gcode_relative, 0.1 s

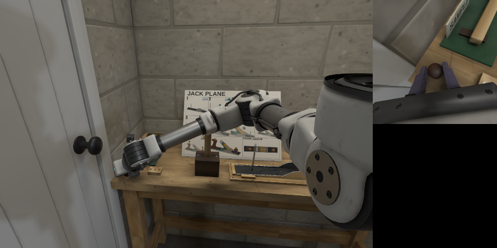R 858 105 838, 72 -2 -70, -3 -100 0, 32. Base. Camera 208 273 1294, 76 -52 -39, -57 -82 -1

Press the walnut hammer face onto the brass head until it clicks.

G91 G1 X0.0 Y0.0 Z0.0 A0.0 B0.0 C0.0 S0.4
